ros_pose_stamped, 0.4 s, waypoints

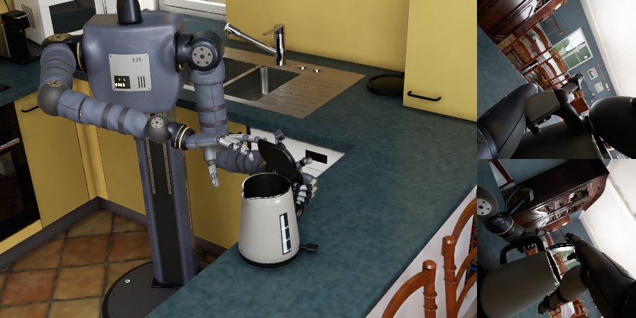R 519 361 207, 45 55 -71, -16 82 54, 96, tips 15 -12 123, 27 144 96, 4 154 101, -13 107 122, -28 104 102. L 535 521 146, 99 -11 10, -12 -99 8, 0, tips 95 -63 79, 20 -34 74, 7 -34 70, -9 -31 66, -10 -22 77. Camera 1983 594 1040, -87 -13 -48, -12 99 -6
right_pose: {position: {x: 0.5189, y: 0.3611, z: 0.2070}, orientation: {x: -0.007, y: 0.923, z: 0.297, w: 0.244}}
right_gripper: {position: 0.0960}
right_thumb: {thumb_x: 0.0151, thumb_y: -0.0123, thumb_z: 0.1229}
right_index: {index_x: 0.0270, index_y: 0.1435, index_z: 0.0965}
right_middle: {middle_x: 0.0045, middle_y: 0.1536, middle_z: 0.1014}
right_ring: {ring_x: -0.0125, ring_y: 0.1067, ring_z: 0.1216}
right_little: {little_x: -0.0282, little_y: 0.1044, little_z: 0.1022}
left_pose: {position: {x: 0.5345, y: 0.5212, z: 0.1462}, orientation: {x: 0.671, y: -0.012, z: 0.738, w: 0.071}}
left_gripper: {position: 0.0000}
left_thumb: {thumb_x: 0.0946, thumb_y: -0.0625, thumb_z: 0.0788}
left_index: {index_x: 0.0198, index_y: -0.0337, index_z: 0.0740}
left_middle: {middle_x: 0.0065, middle_y: -0.0339, middle_z: 0.0705}
left_ring: {ring_x: -0.0088, ring_y: -0.0314, ring_z: 0.0657}
left_little: {little_x: -0.0102, little_y: -0.0220, little_z: 0.0774}

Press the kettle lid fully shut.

right_pose: {position: {x: 0.5180, y: 0.3531, z: 0.1754}, orientation: {x: 0.062, y: 0.937, z: 0.323, w: 0.121}}
right_thumb: {thumb_x: 0.0149, thumb_y: -0.0120, thumb_z: 0.1231}
right_index: {index_x: 0.0271, index_y: 0.1436, index_z: 0.0964}
right_middle: {middle_x: 0.0045, middle_y: 0.1534, middle_z: 0.1017}
left_pose: {position: {x: 0.5352, y: 0.5205, z: 0.1472}, orientation: {x: 0.671, y: -0.010, z: 0.738, w: 0.072}}
left_thumb: {thumb_x: 0.0946, thumb_y: -0.0627, thumb_z: 0.0787}
left_index: {index_x: 0.0197, index_y: -0.0339, index_z: 0.0735}
left_middle: {middle_x: 0.0067, middle_y: -0.0341, middle_z: 0.0680}
left_ring: {ring_x: -0.0093, ring_y: -0.0324, ring_z: 0.0634}
left_little: {little_x: -0.0093, little_y: -0.0217, little_z: 0.0761}
